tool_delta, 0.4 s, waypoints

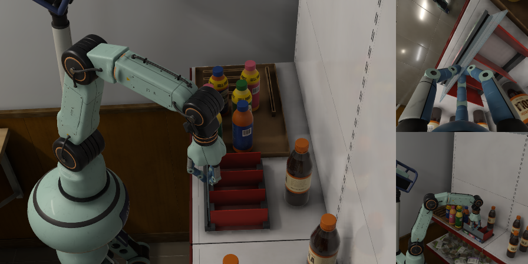R -34 1114 952, 1 100 1, 100 -1 3, 0, tips 0 -10 146, 4 3 146, -6 3 145. Base. Camera 1199, -4 70 71, 100 6 0

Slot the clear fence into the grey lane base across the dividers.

R500497509500500500530t500524484i471482472m529484474 B500500500
